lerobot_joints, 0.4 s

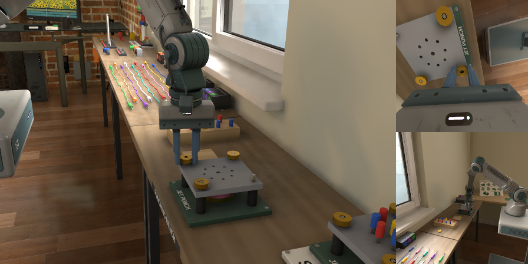R joints -21 52 -50 113 57 45 36, 510 -136 80, 0 0 -100, -99 15 0, 25. Torso joints 528. Base. Camera 327 -883 428, 25 90 -35, 96 -26 2
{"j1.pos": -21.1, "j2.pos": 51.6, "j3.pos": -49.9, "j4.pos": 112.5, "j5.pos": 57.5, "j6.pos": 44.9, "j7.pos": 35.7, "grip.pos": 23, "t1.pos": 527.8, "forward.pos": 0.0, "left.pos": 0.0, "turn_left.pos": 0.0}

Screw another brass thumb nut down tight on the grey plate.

{"j1.pos": -26.3, "j2.pos": 57.3, "j3.pos": -57.8, "j4.pos": 112.8, "j5.pos": 65.8, "j6.pos": 51.3, "j7.pos": 81.9, "grip.pos": 0, "t1.pos": 529.1, "forward.pos": 0.0, "left.pos": 0.0, "turn_left.pos": 0.0}
